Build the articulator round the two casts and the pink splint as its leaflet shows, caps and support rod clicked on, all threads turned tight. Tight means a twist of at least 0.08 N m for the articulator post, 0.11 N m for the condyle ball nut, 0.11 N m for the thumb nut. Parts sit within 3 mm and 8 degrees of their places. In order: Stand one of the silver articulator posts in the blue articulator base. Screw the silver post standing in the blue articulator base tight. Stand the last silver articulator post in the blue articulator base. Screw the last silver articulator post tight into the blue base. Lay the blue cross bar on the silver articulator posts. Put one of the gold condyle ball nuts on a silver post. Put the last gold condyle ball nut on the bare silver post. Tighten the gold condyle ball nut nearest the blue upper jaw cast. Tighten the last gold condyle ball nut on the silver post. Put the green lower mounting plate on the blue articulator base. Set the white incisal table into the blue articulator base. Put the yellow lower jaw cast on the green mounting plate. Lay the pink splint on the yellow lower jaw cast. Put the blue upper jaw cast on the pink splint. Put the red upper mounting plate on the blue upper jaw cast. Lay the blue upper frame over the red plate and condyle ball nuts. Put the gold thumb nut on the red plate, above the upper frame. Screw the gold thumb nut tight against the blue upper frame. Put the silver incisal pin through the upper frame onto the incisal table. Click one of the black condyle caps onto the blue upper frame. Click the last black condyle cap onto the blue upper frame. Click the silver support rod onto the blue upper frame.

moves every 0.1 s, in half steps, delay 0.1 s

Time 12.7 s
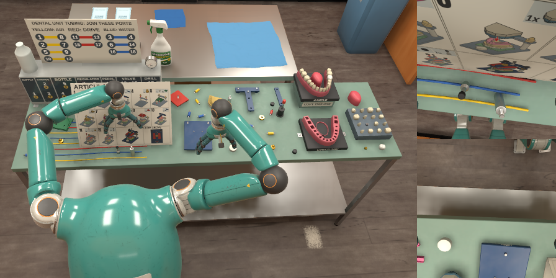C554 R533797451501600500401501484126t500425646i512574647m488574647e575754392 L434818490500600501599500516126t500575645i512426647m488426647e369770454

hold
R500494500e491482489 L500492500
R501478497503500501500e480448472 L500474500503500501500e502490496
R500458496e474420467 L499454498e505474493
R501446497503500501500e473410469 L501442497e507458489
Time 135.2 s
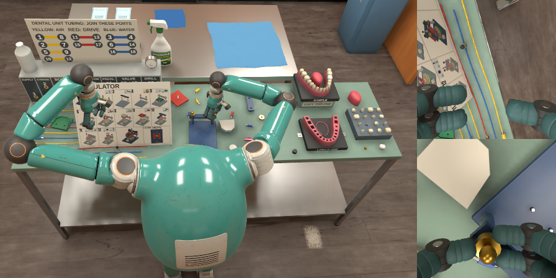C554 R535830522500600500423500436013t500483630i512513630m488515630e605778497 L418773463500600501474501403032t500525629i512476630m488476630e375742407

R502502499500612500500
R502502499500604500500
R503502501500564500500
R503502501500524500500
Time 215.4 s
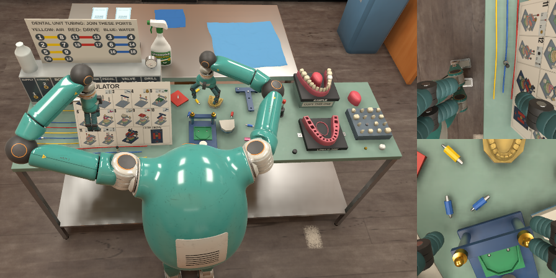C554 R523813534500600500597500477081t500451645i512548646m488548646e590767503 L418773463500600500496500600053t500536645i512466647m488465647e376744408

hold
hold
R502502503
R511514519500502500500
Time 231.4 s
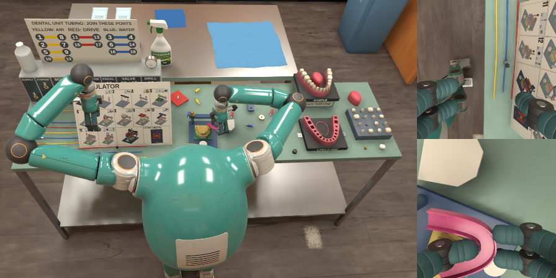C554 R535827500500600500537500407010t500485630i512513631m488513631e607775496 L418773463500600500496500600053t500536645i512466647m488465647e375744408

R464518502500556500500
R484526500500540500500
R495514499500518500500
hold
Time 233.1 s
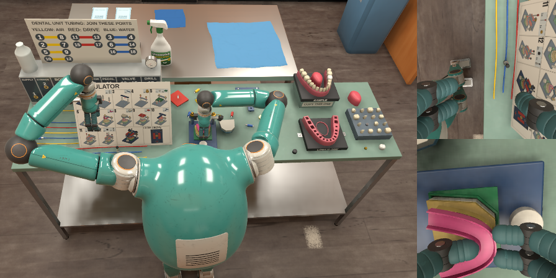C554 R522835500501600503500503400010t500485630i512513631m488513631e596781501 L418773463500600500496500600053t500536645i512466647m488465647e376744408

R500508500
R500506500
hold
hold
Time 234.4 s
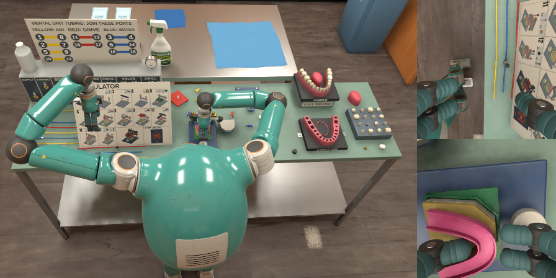C554 R522837500501600503499503400034t500473630i512525631m488524631e596782501 L418773463500600500496500600053t500536645i512466647m488465647e376744408

R501446502497496502500t500485514
R509440508496480500500i500508507
R519454512496460500500
R523474512498444501500
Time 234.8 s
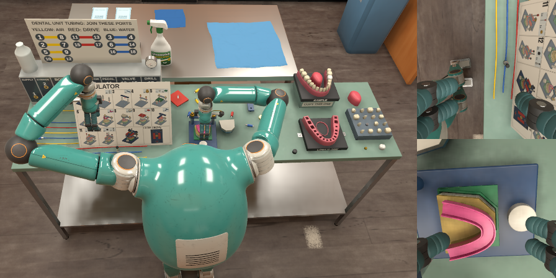C554 R524825501500600501515501401073t500455645i512545647m488545646e598776500 L418773463500600500496500600053t500536645i512466647m488465647e376744408

R523490512498436501500
R524498514500432500500t500499500
R525500516500432500500
R527500515500430500500e526490490
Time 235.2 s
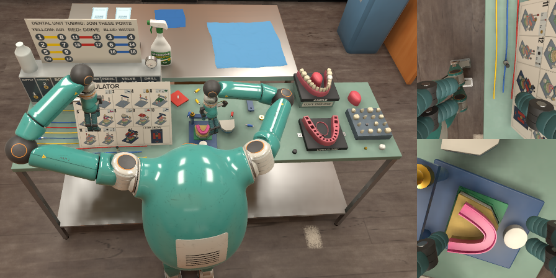C554 R530824504500600500560500420074t500454645i512545647m488545647e604775498 L418773463500600500496500600053t500536645i512466647m488465647e376744408

R527500515500430500500
R527500515500430500500
R528500516500432500500
R528500516500432500500
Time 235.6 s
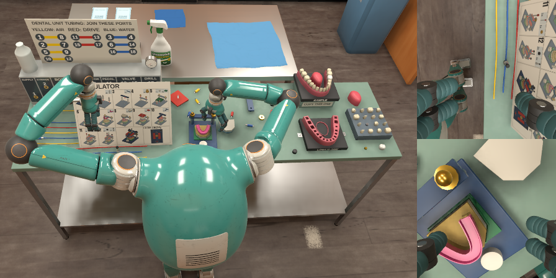C554 R535824506500600500589500454074t500454645i512545647m488545647e609774496 L418773463500600500496500600053t500536645i512466647m488465647e375744408

R527500515502432499500
R525500516503430501500
R527502515500430500500
R527502515500432500500
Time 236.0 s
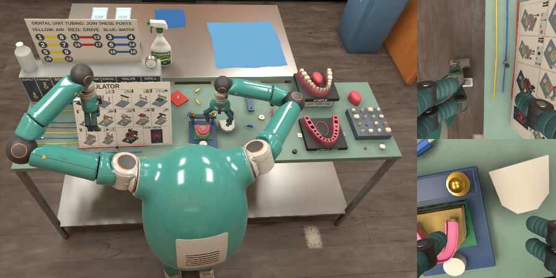C554 R540824510500600500600500503074t500454645i512545647m488545647e613773493 L418773463500600500496500600053t500536645i512466647m488465647e375744408

R527500515500430500500
R525500516500430500500
R525502516500430500500
R524504514500432500500
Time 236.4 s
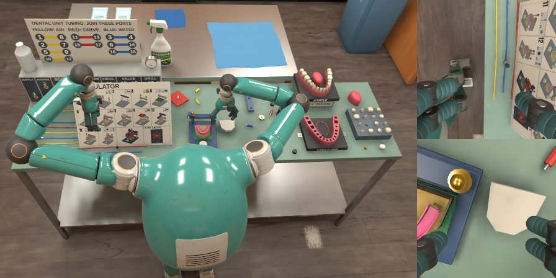C554 R546824513500600500585500552074t500454645i512545647m488545647e617773490 L418773463500600500496500600053t500536645i512466647m488465647e375744408

R520508511500430500500
R518510511500430500500
R516514507500432500500e511498491
R513516506501432502500
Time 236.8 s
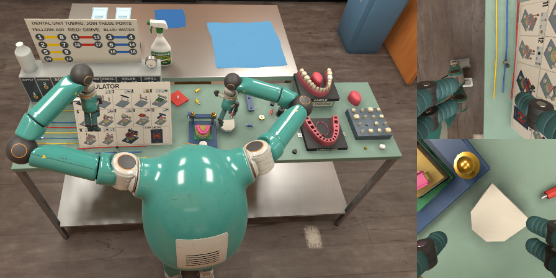C554 R551827515500600500543500590074t500454645i512545647m488545647e620773488 L418773463500600500496500600053t500536645i512466647m488465647e375744408

R508520507501430502500
R505524504500430500500
R503524501500436500500
R503516501500460500500
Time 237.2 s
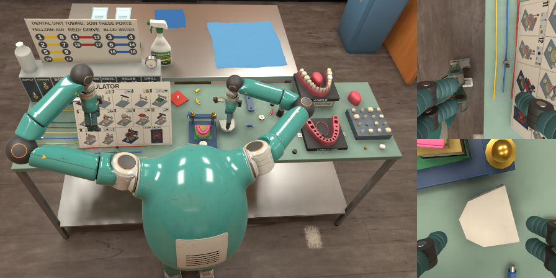C554 R552831516500600500499500600074t500454645i512545647m488545647e621775487 L418773463500600500496500600053t500536645i512466647m488465647e375744408

hold
R500500500
R499500498500500500500
R500504500
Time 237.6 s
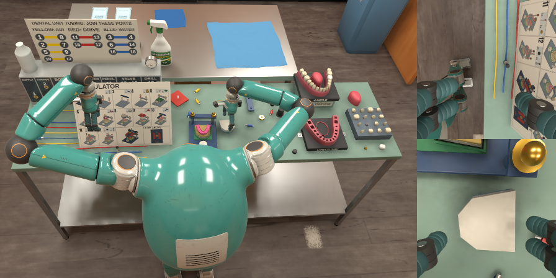C554 R552832516500600500488500599074t500454645i512545647m488545647e621776487 L418773463500600500496500600053t500536645i512466647m488465647e375744408

R498522501
R498542501
R500548500
R500542500
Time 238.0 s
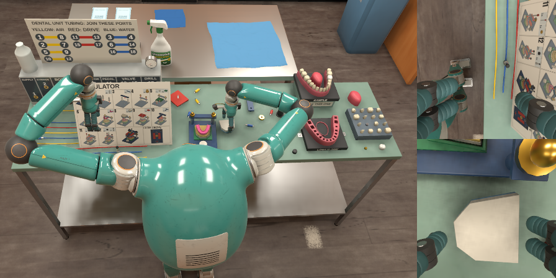C554 R552840517500600499488501599074t500454645i512545647m488545647e620779487 L418773463500600500496500600053t500536645i512466647m488465647e375744408

R500524500
hold
R500500500502500499500
hold
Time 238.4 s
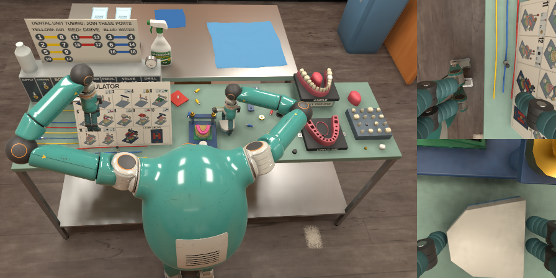C554 R552842517500600500488500599074t500454645i512545647m488545647e620781487 L418773463500600500496500600053t500536645i512466647m488465647e375744408

hold
Rt500504497i500496496m500496496
Rt500505495i500495495m500495495
Rt500506493i500495493m500494493
Rt500505493i500496493m500495493
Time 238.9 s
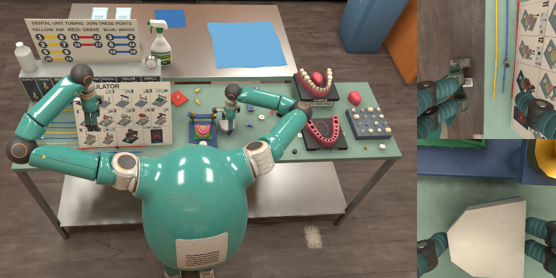C554 R552842517500600500488500599064t500459641i512540642m488540642e620781487 L418773463500600500496500600053t500536645i512466647m488465647e375744408

Rt500504494i500496494m500496494
Rt500508500i500495501m500496501
Rt500515501i500490502m500490502
R500496500t500522499i500485501m500485501
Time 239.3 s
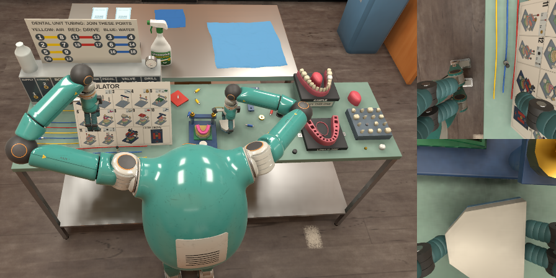C554 R552842517500600500488500599061t500461639i512539640m488539640e620781487 L418773463500600500496500600053t500536645i512466647m488465647e375744408

R500484500i500483498m500483498
R500466500t500521493i500483495m500483495
R500436500500502500500
R497408499
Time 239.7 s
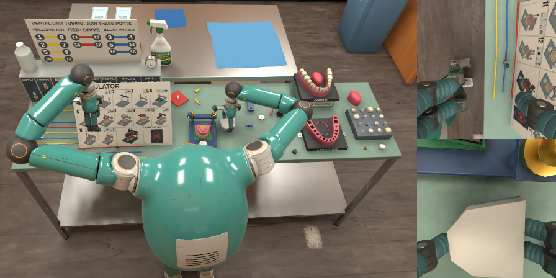C554 R552832516500600500488500599059t500461640i512537640m488537640e621777487 L418773463500600500496500600053t500536645i512466647m488465647e375744408

R489392497500504500500t500522492i500485496m500485496
R472396491500504500500e478452517
R439434477498506501500e454472533
R411480466497508499500e432498546
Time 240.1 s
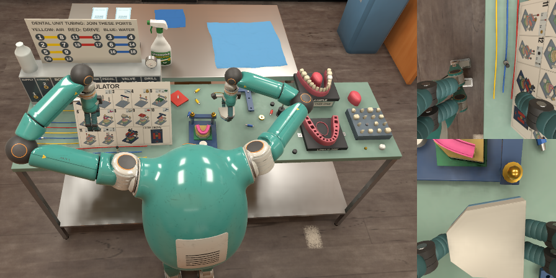C554 R543815513500600500492500600059t500462640i512538640m488538640e616769491 L418773463500600500496500600053t500536645i512466647m488465647e375744408

R399514461499508498500
R404526465500508500500
R425526469
R449518479501504502500
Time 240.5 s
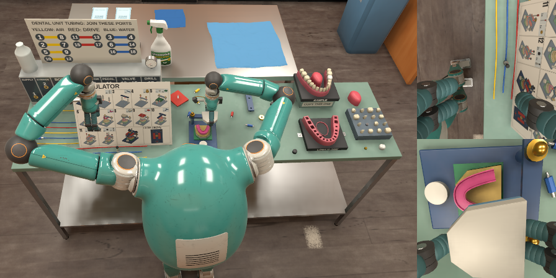C554 R525820506500600500497500600059t500462639i512538640m488538640e599773500 L418773463500600500496500600053t500536645i512466647m488465647e375744408

R472510488
hold
hold
hold
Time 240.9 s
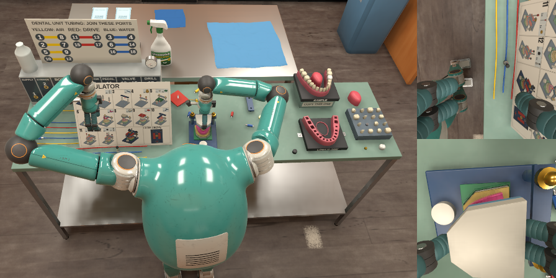C554 R523821505500600500498500600059t500462639i512538640m488538640e596774501 L418773463500600500496500600053t500536645i512466647m488465647e375744408

R499510498
R499522498503498501500
R499524498
R500520500
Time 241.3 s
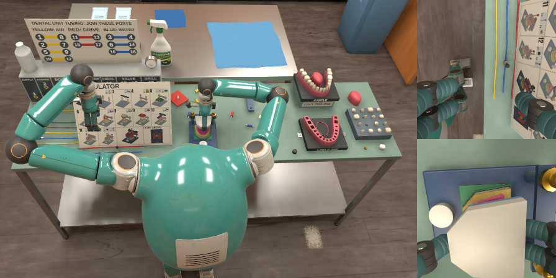C554 R522824505500600501497499600059t500462639i512538640m488538640e596776501 L418773463500600500496500600053t500536645i512466647m488465647e375744408

hold
R500504500
hold
hold
R500504500
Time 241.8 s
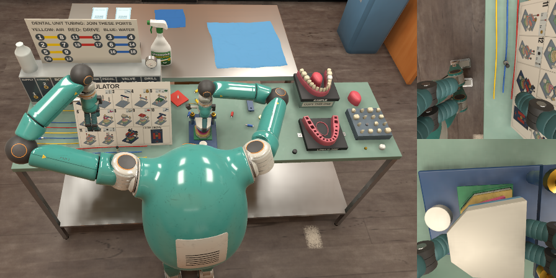C554 R522826505499600501497499600059t500462639i512538640m488538640e596777501 L418773463500600500496500600053t500536645i512466647m488465647e375744408

R500508500
R499510498
R499508498
R500506500
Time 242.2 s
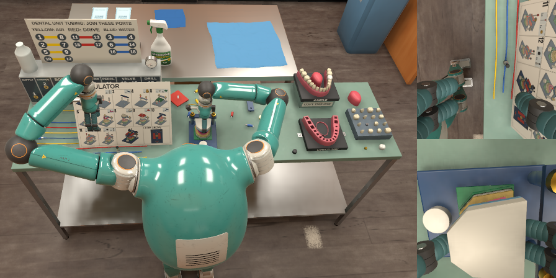C554 R522828505499600501497499600059t500462639i512538640m488538640e596778501 L418773463500600500496500600053t500536645i512466647m488465647e375744408

hold
hold
R500502500500502500500t500511498i500492499m500491499
Rt500500501i500499500m500499500
Rt500499502i500501502m500501502
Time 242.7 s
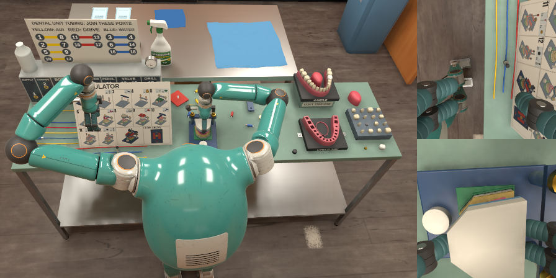C554 R522828505499600502498498600060t500461640i512538640m488538640e596778501 L418773463500600500496500600053t500536645i512466647m488465647e375744408

Rt500498504i500503504m500503504
Rt500497505i500501505m500504506
R500498500i500503505m500503505
R500484500
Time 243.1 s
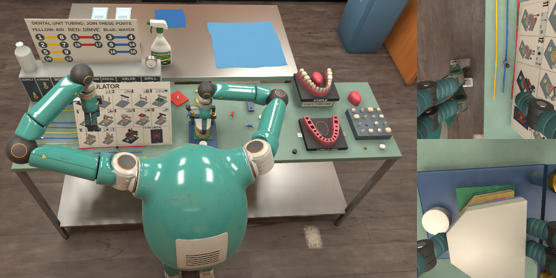C554 R522828505499600501498499600068t500457645i512542645m488543645e596778501 L418773463500600500496500600053t500536645i512466647m488465647e375744408

R500470500499500498500t500498501i500502502m500501501
R500466500497498499500
R500470500i500501500
R501482502t500499500
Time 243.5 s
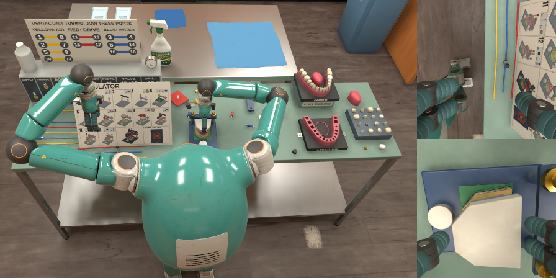C554 R522823505500600500497500600072t500455646i512544647m488544646e596774501 L418773463500600500496500600053t500536645i512466647m488465647e375744408

hold
R500500500
hold
R497498502500504500500t500496500i500504500m500504500
R484490509500526500500t500489500i500511500m500512500
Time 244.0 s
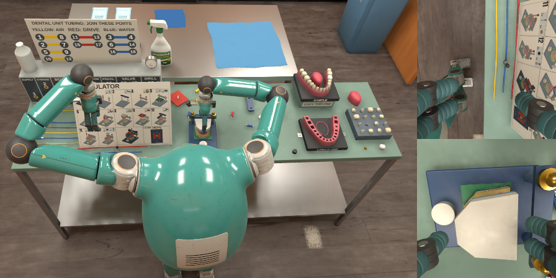C554 R522821505500600500498500600074t500454646i512545647m488545646e596774502 L418773463500600500496500600053t500536645i512466647m488465647e375744408

R469480518499548498500t500489500m500511500
R460474523499560498500
R461474525500562500500
R463474524501560502500
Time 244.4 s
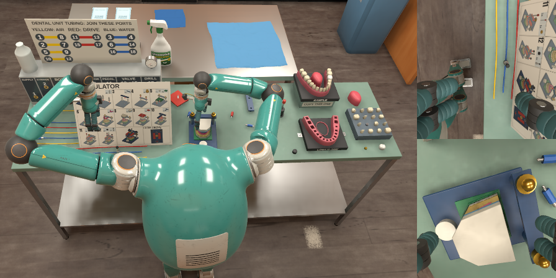C554 R516817509500600500532500595094t500444646i512555647m488555647e588771504 L418773463500600500496500600053t500536645i512466647m488465647e375744408

R467478519500552500500
R481488511500530500500
R493496504502510499500
hold
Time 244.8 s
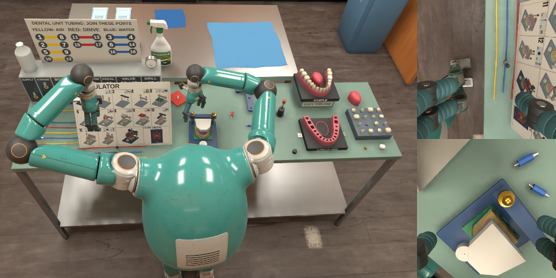C554 R510813513500600500559500581095t500444646i512555647m488555647e583769505 L418773463500600500496500600053t500536645i512466647m488465647e375744408

hold
B501500500
B510501500
B524501500
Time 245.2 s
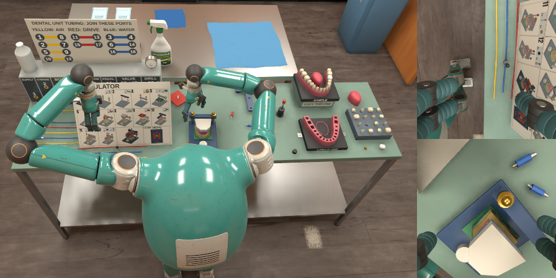C554 R510813513500600500559500581095t500443646i512555647m488555647e582769506 L418773463500600500496500600053t500536645i512466647m488465647e375744409

B535502500
B536502500
B527502500
hold
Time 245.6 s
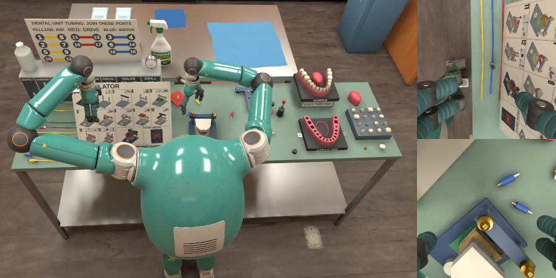C554 R507814529500600499559500581095t500443646i512555647m488555647e579769520 L415773479500600499496501600053t500536645i512466647m488465647e372744423

hold
hold
hold
hold
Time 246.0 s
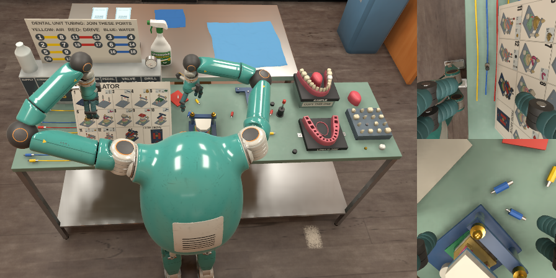C554 R507813527500600500559500581095t500443646i512555647m488555647e579769520 L415773477500600501496499600053t500536645i512466647m488465647e372744423

hold
hold
hold
hold
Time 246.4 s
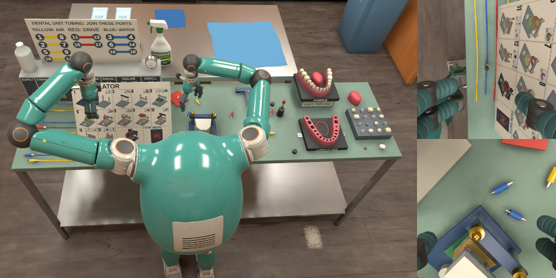C554 R507813527500600500559500581095t500443646i512555647m488555647e579769520 L415773477500600500496500600053t500536645i512466647m488465647e372744423

hold
R490512519500528500500
R482522538500556500500
R478526547500566500500
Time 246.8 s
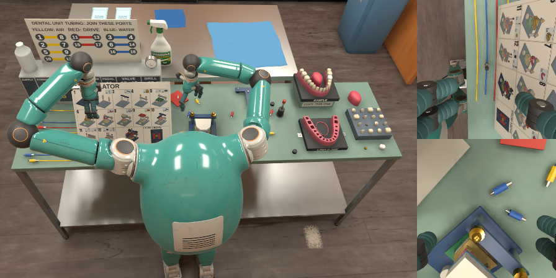C554 R506815530500600500570500572095t500443646i512555647m488555647e577770520 L415773477500600500496500600053t500536645i512466647m488465647e372744423

R477526548500568500500
R477526548502570499500
R477528548502570499500
R478528547503568501500
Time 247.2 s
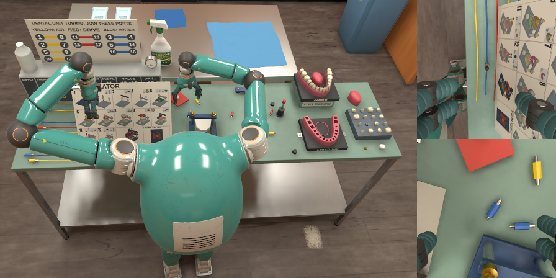C554 R500821542501600499598499522095t500443646i512555647m488555647e570773521 L415773477500600500496500600053t500536645i512466647m488465647e372744423

R478528547503568501500
R477526548500568500500
R477526548500568500500
R477526548503568501500
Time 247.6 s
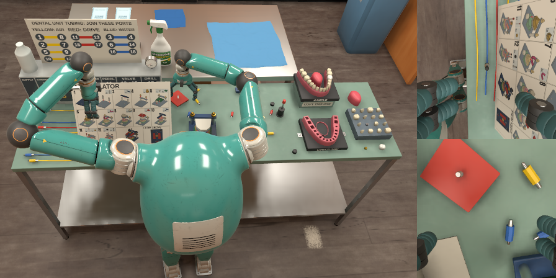C554 R495827552500600499596499471095t500443646i512555647m488555647e562775521 L415773477500600500496500600053t500536645i512466647m488465647e372744423

R478526547503570501500
R479524544502566499500
R482522540502558499500
R489514525503534501500
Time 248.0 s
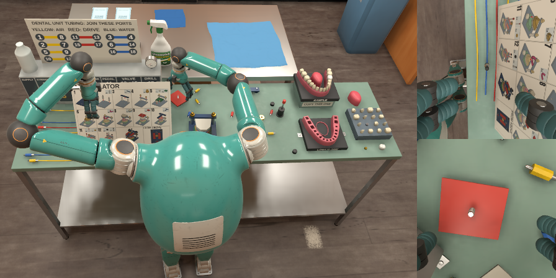C554 R491832561500600499575499433095t500443646i512555647m488555647e552777520 L415773477500600500496500600053t500536645i512466647m488465647e372744423

R496504509503512501500
hold
hold
R498518501
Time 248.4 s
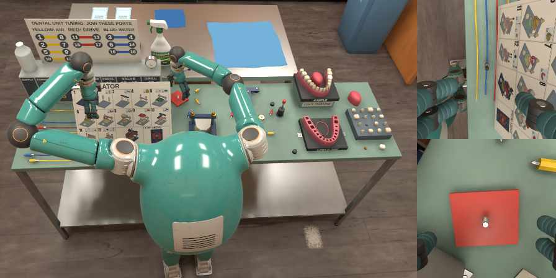C554 R490833563500600500567500426095t500443646i512555647m488555647e551777520 L415773477500600500496500600053t500536645i512466647m488465647e372744423

R498536501
R497544499
R499538498
R500536500
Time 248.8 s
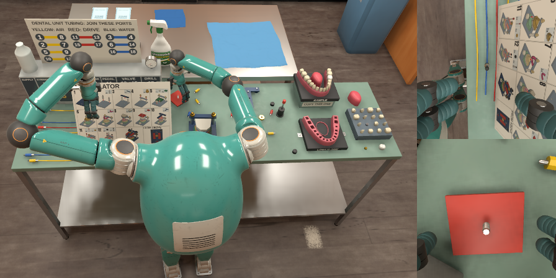C554 R490840563500600500567500426095t500443646i512555647m488555647e550781519 L415773477500600500496500600053t500536645i512466647m488465647e372744423

R500532500
R500520500
R500508500
hold
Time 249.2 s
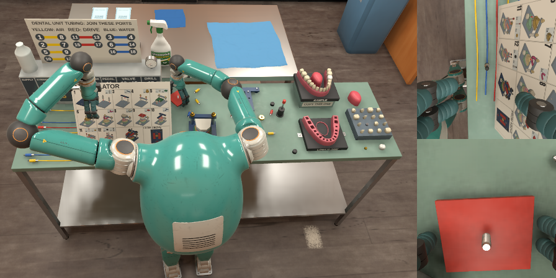C554 R490845563500600500567500426095t500443646i512555647m488555646e550783519 L415773477500600500496500600053t500536645i512466647m488465647e372744423

hold
R500500500500502500500t500507500i500495500m500495500
hold
R500500500i500495500m500495500
Rt500502500i500495500m500494500
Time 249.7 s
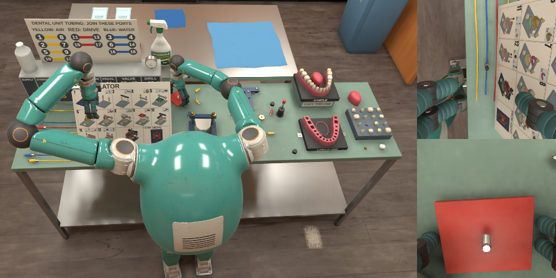C554 R490845563500600500567500426086t500449646i512552647m488552646e550783519 L415773477500600500496500600053t500536645i512466647m488465647e372744423

Ri500495500
Rt500499500i500498500m500497500
Rt500506500i500495500m500495500
R500498500t500512500i500492500m500492500
R500486500t500513500i500491500m500491500
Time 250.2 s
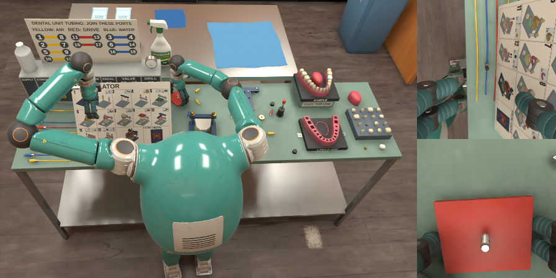C554 R490845563500600500567500426082t500449646i512549646m488549646e550783519 L415773477500600500496500600053t500536645i512466647m488465647e372744423

R502470496500498500500t500515499i500488500m500488500
R516448475498486501500m500487500
R531432450498472501500
R545424433500462500500
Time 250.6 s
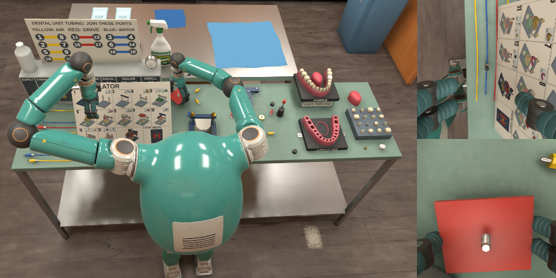C554 R492837559500600500572500430081t500450646i512548646m488548646e558779521 L415773477500600500496500600053t500536645i512466647m488465647e372744423

R551426420500458500500m500488500
R554434414498456501500
R557440410497454499500
R559456406497454499500
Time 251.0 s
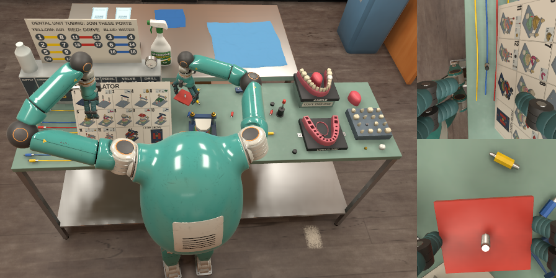C554 R505821540500600501591501460081t500450645i512548646m488548646e576773520 L415773477501600500496500600053t500536645i512466647m488465647e372744423

R563468400497454499500
R564484399497454499500
R562494403497458499500
R549498421497466499500
